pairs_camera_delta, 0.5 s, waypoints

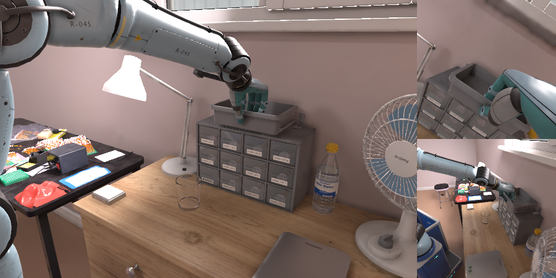R 104 -68 872, 7 79 61, 47 -57 68, 0, tips 18 43 147, 24 58 149, 5 57 148, -15 57 145, -32 59 129. Camera 518, 0 -94 -35

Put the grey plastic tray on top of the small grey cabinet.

position x=+2 y=+7 z=+13 rotation rx=+0.4 ry=-0.2 rz=-0.6 thumb thumb_x=+3 thumb_y=+35 thumb_z=-16 index index_x=-2 index_y=-23 index_z=-11 middle middle_x=+1 middle_y=-10 middle_z=-6 ring ring_x=+0 ring_y=-2 ring_z=-1 little little_x=+0 little_y=+1 little_z=+0
